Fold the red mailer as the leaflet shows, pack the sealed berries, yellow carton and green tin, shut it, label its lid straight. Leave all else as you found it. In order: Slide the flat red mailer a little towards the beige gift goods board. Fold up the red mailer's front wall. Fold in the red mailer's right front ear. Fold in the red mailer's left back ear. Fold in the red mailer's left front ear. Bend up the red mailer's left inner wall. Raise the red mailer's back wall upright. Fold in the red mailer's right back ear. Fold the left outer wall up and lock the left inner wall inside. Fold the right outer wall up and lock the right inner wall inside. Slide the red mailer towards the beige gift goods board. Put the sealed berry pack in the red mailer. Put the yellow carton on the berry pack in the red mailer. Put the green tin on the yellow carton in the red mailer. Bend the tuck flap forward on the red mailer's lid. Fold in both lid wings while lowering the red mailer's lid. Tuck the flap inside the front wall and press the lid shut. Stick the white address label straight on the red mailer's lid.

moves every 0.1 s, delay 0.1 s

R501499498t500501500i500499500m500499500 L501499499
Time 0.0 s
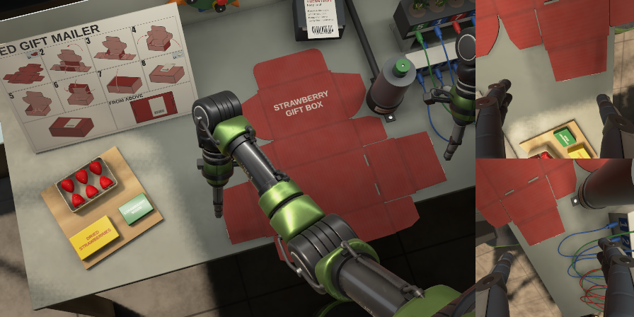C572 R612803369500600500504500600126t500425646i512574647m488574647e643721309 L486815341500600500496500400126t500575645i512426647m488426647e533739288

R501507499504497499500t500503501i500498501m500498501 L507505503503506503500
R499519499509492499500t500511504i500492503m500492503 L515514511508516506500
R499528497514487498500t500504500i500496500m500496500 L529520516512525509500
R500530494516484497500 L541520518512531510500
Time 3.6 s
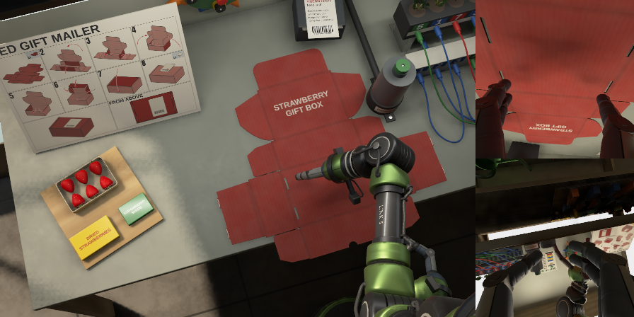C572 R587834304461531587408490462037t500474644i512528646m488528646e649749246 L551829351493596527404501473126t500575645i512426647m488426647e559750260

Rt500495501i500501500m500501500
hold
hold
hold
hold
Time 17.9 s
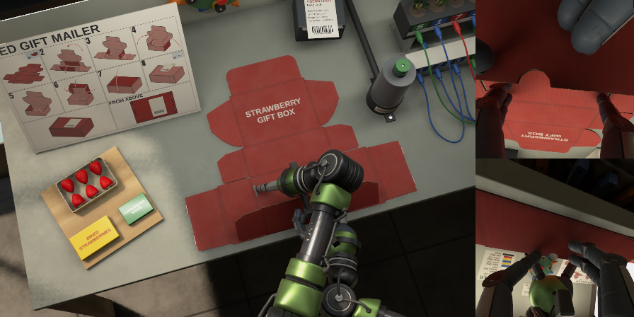C572 R538827327458546578422525443041t500471645i512529646m488529646e623784241 L528836346496596528403503475126t500575645i512427647m488426647e517776255

R499508510494482504500
R498507507496488503500 Li500518505
R497504502500500500500t500496501
R496500495504515497500t500495502 Li500515504
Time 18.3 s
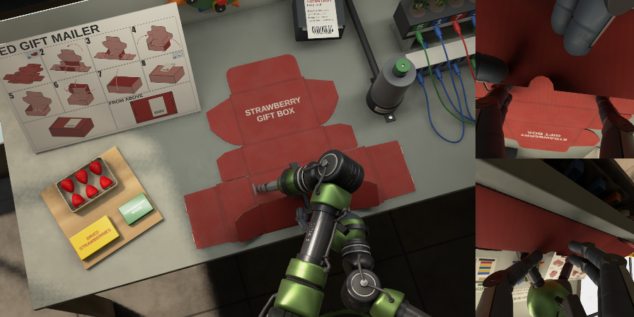C572 R539828329443548567432520429039t500473644i512529646m488529646e628782235 L528835346496596529403504474126t500574646i512430648m488426647e517776255

R497496485508526496500t500494502 Li500514504
R501494473510532497500t500494502 Li500513504
R507494463509530500500 Lt500498501i500513504
R514497458504523504500 Li500512504
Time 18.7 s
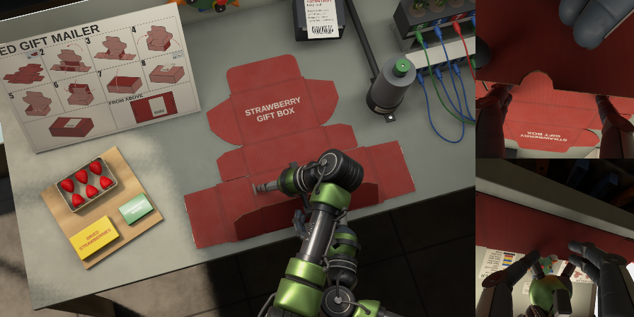C572 R539826323468542585415528455044t500467646i512529646m488529646e621784243 L528835346496596528403503474126t500574646i512429648m488426647e517776255

R525500464493514506500
R540501478479507504500 Li500511503
R550499492468502502500t500500499 Lt500499500
R554497501462499501500t500502499 Li500510503
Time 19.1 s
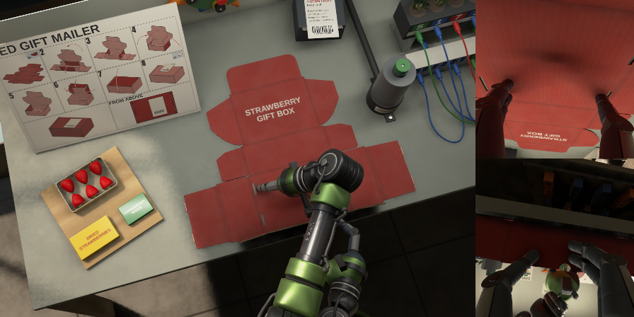C572 R548826314477550583409520463045t500467647i512529646m488529646e624783243 L528835346496596528403503474126t500574646i512429648m488426647e517776255

R552496509461497501500 Lt500499500
R548495519461497501500 Lt500499500i500509503
R538495521468497501500 Lt500500501i500508503
R523496516t500501500 Lt500501500i500507503
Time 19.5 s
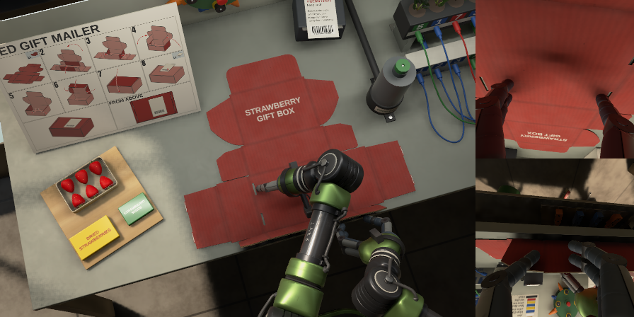C572 R565826317474581553410500456043t500468646i512529646m488529646e634780231 L528836346496596528403503474126t500574646i512429648m488426647e517776255

R511498508
R503500503498500499500 Li500506502
R501500501
Lt500501499i500505501
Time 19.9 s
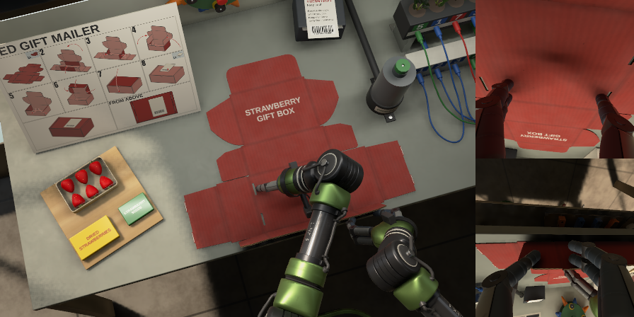C572 R569826320472586543411494455042t500470646i512529646m488529646e629781227 L528835346496596528403503474126t500574646i512429648m488426647e517776255

R499500501499500500500t500499499i500501500m500502500
R496499508497497501500 Lt500501499i500504501
R493498515495492502500t500496500i500504501m500504501 Li500504501
R492498517497483501500t500495500m500503500 Li500503501
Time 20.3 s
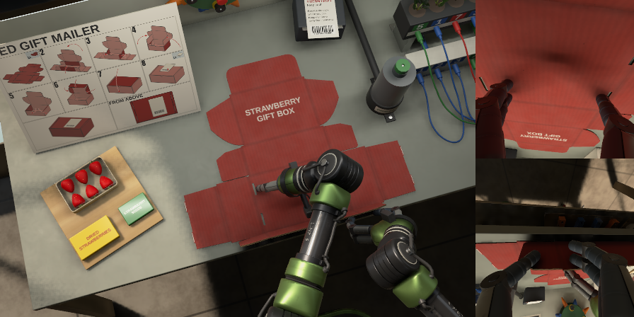C572 R568826321472587541412493454044t500469645i512530646m488530646e628781227 L528836346496596528403503474126t500574645i512429647m488426647e517776255

R494498516500475499500t500494500i500505500m500504500 Lt500502500
R495499513503469498500 Li500502502
R494498512504466499500t500497501
R491498510504465500500 Li500502501
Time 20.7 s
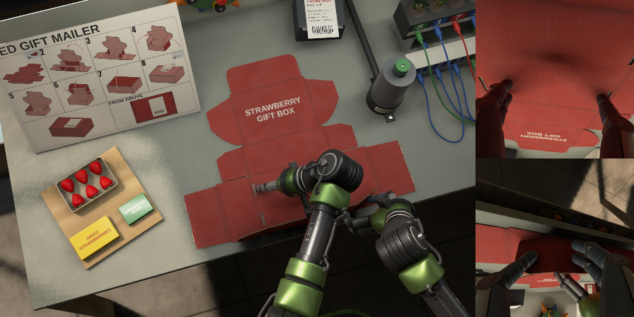C572 R566825325462588531427493432054t500463645i512534647m488534647e624782227 L528836346496596528403503474126t500575646i512428647m488426647e517776255

R488498509504464501500t500503500i500497500m500497500
R487499507503466502500t500505500 Li500501500
R487499505502469502500t500511498i500492499m500492499 Lt500501499
R489499503501474503500t500517496i500487497m500487497
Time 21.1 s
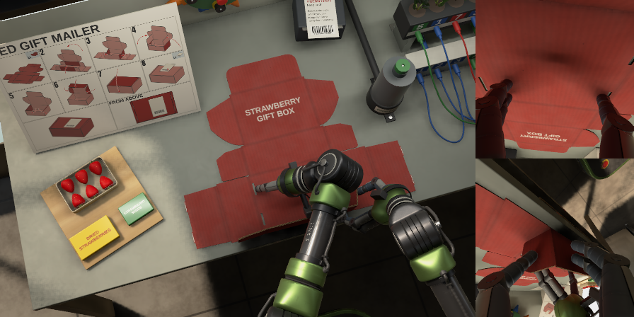C572 R562825328451586514463494407047t500467645i512531646m488531646e620782226 L528836346496596528403503474126t500575646i512428647m488426647e517776255

R491499501500479503500t500515496 Li500500501
R492499499499483503500t500512497i500491498m500489498
R493499498498486502500i500495499m500491498 Li500500501
R494500497497488502500t500511497i500490498m500486497 Li500500499
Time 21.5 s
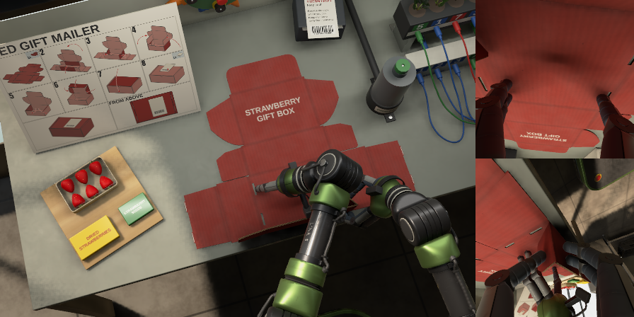C572 R559825328447585503484493402023t500480642i512519644m488521645e617783229 L527836346496596528403504475126t500575645i512427648m488426647e517776255

R495500497497489502500t500511497i500491498m500487497
R496500497497489502500t500510498i500491499m500488498 Li500499499
R497500497497490502500t500509498i500493499m500490498
R498500498497490502500t500508499i500494500m500491498 Lt500501500
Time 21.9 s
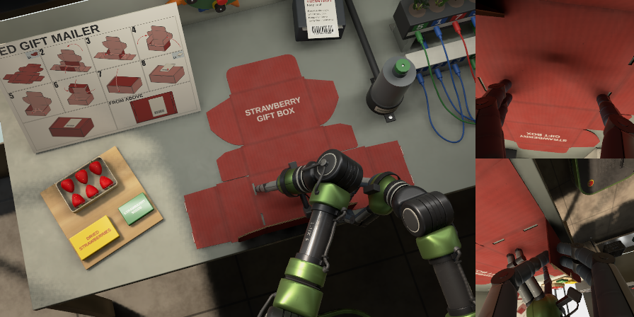C572 R558825327445583493497490401005t500489641i512509642m488512643e615783232 L527836346496596528403503475126t500575645i512426646m488426647e517776255

R498500497497491502500i500495500m500491498
R497500497496491501500t500507498i500496500m500490497
R497501496496491501500t500508498i500495499m500489497
R497501497495490501500t500508497i500495498
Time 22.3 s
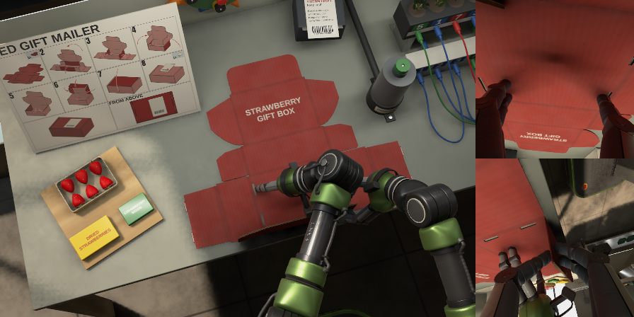C572 R558825326445582486506487401002t500490642i512507643m488511644e614784234 L528836346496596528403503475126t500576645i512426646m488426647e517776255

R497501496495490502500t500509497i500493498m500488496
Rt500510497i500492497
Lt500499500i500500501
Ri500491496m500487495
